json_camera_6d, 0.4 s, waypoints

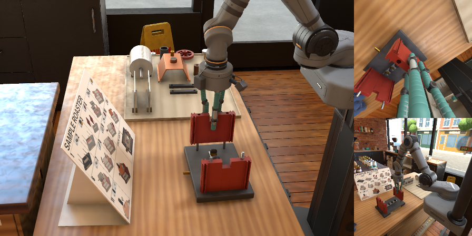R 112 13 1359, -1 84 54, -14 -54 83, 26. Base. Camera 877, 2 -84 -54
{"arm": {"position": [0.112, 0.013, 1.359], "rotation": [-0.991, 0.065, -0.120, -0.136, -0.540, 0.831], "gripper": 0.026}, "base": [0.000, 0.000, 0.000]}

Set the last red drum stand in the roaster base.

{"arm": {"position": [0.111, 0.037, 1.375], "rotation": [-0.990, 0.065, -0.121, -0.137, -0.539, 0.831], "gripper": 0.017}, "base": [0.000, 0.000, 0.000]}
